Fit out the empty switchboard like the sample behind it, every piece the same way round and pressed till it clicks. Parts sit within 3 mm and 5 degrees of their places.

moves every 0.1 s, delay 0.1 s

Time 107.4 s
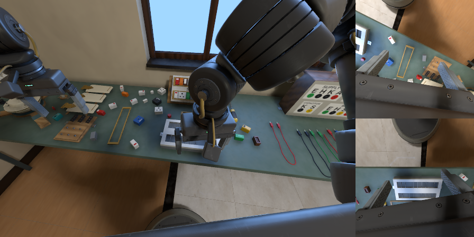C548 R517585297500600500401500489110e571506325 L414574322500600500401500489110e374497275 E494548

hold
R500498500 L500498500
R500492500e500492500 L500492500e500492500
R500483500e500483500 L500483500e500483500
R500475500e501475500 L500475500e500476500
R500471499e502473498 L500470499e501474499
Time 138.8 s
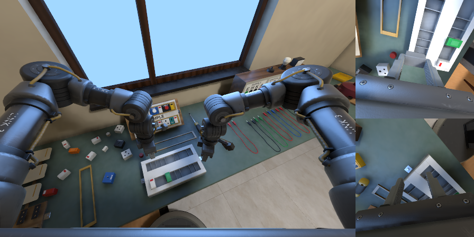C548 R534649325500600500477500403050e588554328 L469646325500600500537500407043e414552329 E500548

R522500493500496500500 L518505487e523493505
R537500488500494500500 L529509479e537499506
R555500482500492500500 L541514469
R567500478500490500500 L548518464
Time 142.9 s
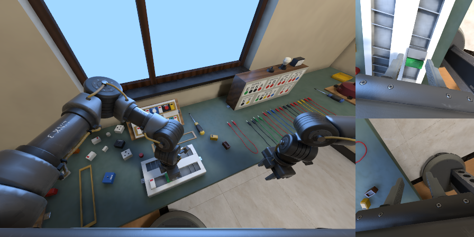C548 R597650304500600500511500401050e647554284 L489659307502600501544501410050e437564331 E500548

L430500509499472500500
L422501506500468501500
L420500503500467501500
L419500500500467501500
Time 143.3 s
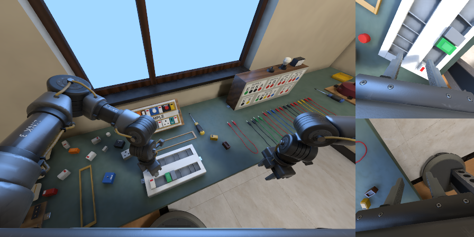C548 R597650304500600500511500401050e648554284 L467659310501600501570500429059e416563328 E500548

L419500497499467500500e413493461
L420501493499468500500
L423503491499469500500
L434509490499473501500
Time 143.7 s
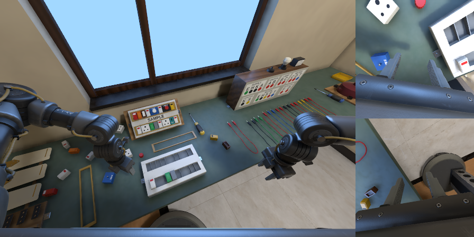C548 R597649304500600500511500401050e648554284 L436659309501600501594499465060e382560314 E500548

L449516491499479501500
L468516493500487501500
L483512497500493500500
L494506499
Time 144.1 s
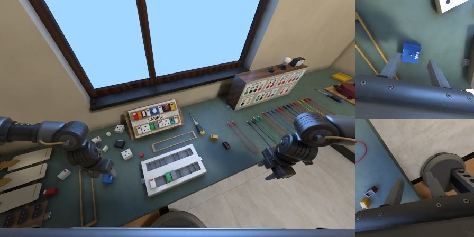C548 R597649304500600500511500401050e648554284 L415664305500600500600500495060e364562297 E500548

L498502500500499500500
L500500500
hold
hold
hold
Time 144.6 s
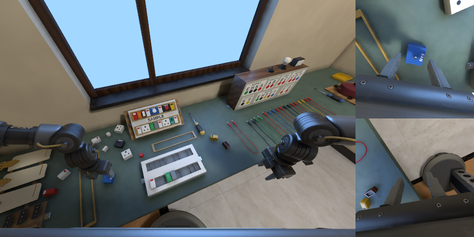C548 R597649304500600500511500401050e648554284 L413665305500600500600500497060e362563295 E500548

hold
L501500500
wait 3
L500505500
L500512499
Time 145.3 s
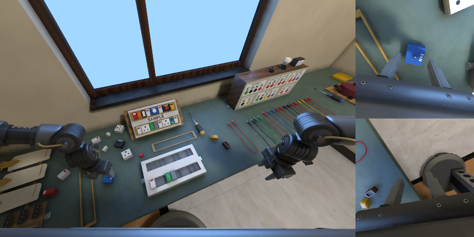C548 R597649304500600500511500401050e648554284 L414665305500600500600500497060e362563296 E500548

L500517499e505509503
L500517499
L500513500
L500508500500499500479
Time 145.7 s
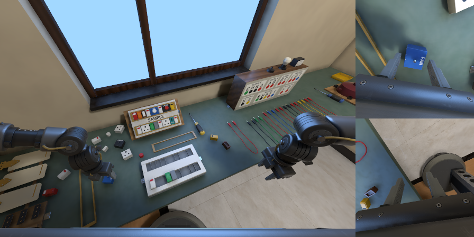C548 R597650304500600500511500401050e648554284 L414671305500600500600500497060e364567296 E500548

L500503500
hold
hold
L500500500
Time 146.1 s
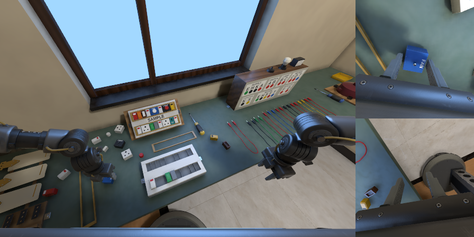C548 R597650304500600500511500401050e648554284 L414673305500600500600500498044e364568297 E500548

hold
L501499500
L503494501500498500500
L508485502500495500500
L521472506500485500500
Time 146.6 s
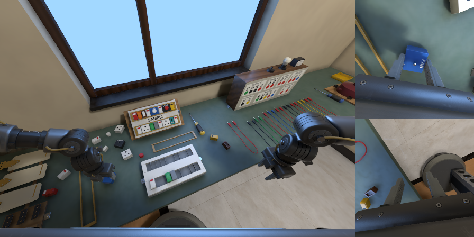C548 R597650304500600500511500401050e648554284 L414672305500600500600500500043e364568297 E500548

L535462510500475500500
L550458515500464500500e542475543
L560460518499456500500e556472549
L568470520499450500500
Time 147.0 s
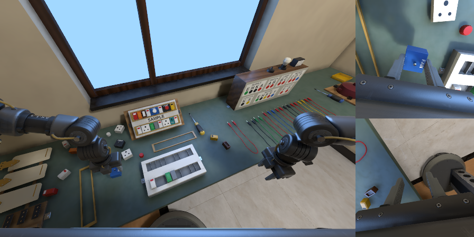C548 R597650304500600500511500401050e648554284 L429658309501600501594499535043e372561307 E500548

L572481521499446500500
L574491521500444500500
L576497522500443500500
L574500521500444500500
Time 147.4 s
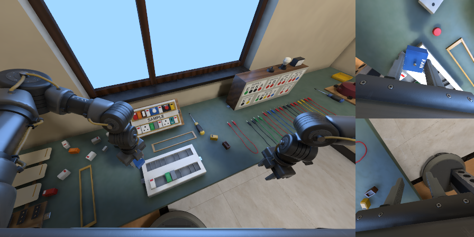C548 R597649304500600500511500401050e647554284 L456650318500600500548500588043e399555324 E500548

L573502521500446500500e573499516
L563507518500453500500e565498510
Re501498500 L552514516501461499500e553505505
L533516509501474499500e531514501
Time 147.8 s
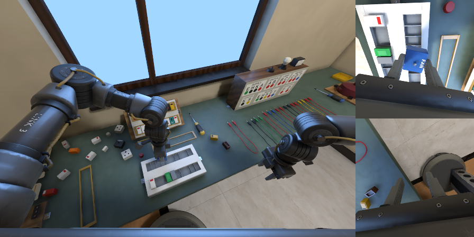C548 R597649304500600500511500401050e647553284 L485652326499600499476500597043e431556331 E500548

L517512506501485499500
L505508502
L501503501
L500500500500500500500
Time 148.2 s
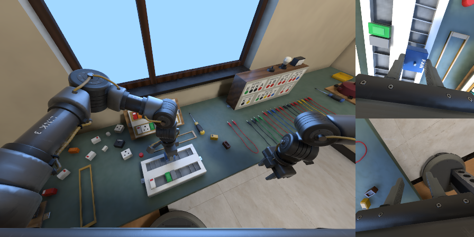C548 R597649304500600500511500401050e648552284 L490656327500600500464500593043e436559331 E500548

hold
hold
hold
hold
L499500500
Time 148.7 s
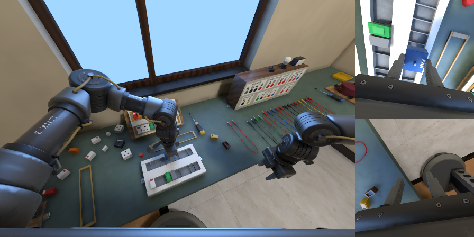C548 R597649304500600500511500401050e647552284 L490656327500600500464500593043e436559331 E500548

hold
hold
L500501500499500501500
L501502500499499503490
L501508500
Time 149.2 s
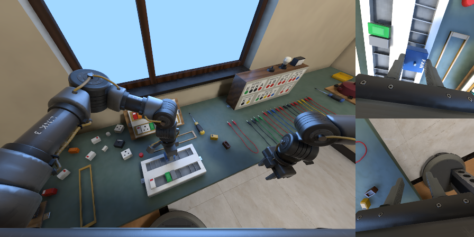C548 R597649304500600500511500401050e647552284 L490656328500600500464500593043e436559331 E500548

L501512500
L499515500
L499514500
L499513500
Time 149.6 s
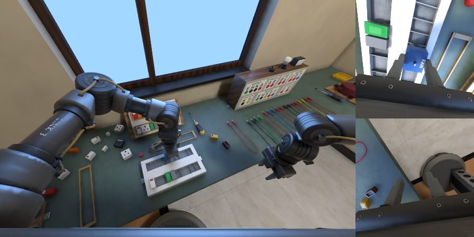C548 R597649304500600500511500401050e647552284 L490660328497600499463500593043e439562331 E500548

L500512500
L500514500
L500516500
L500513500
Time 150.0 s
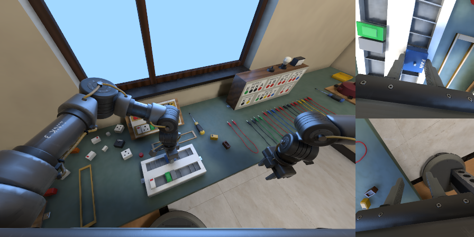C548 R597649304500600500511500401050e647552285 L490665328497600499463500593043e439566330 E500548

L499515500
hold
hold
hold
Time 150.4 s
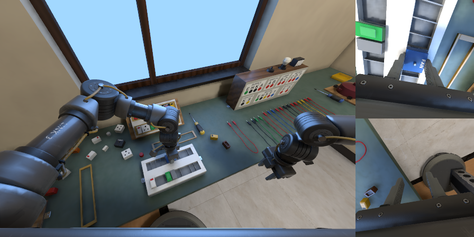C548 R597649305500600501511501401050e647553286 L490666329498600500463499593043e439567331 E500548

hold
L499507500
L499501500499500500510
L500500500499500500507
hold
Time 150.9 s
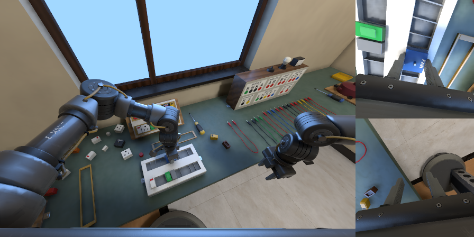C548 R597649304500600500511500401050e647552284 L490665328498600499463500593043e439567330 E500548

hold
L499498499
L500494499
L499488500
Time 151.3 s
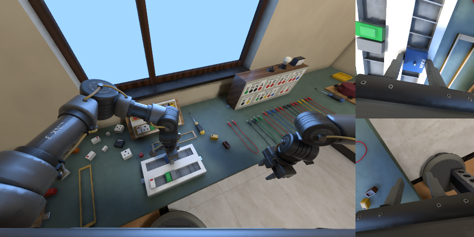C548 R597648304500600500511500401050e647552284 L490665328498600499463500593050e439567330 E500548

L497478501500501500500
L491471501500502500510e490476502
L478475501500504500500e479475502
L462485502500507500500
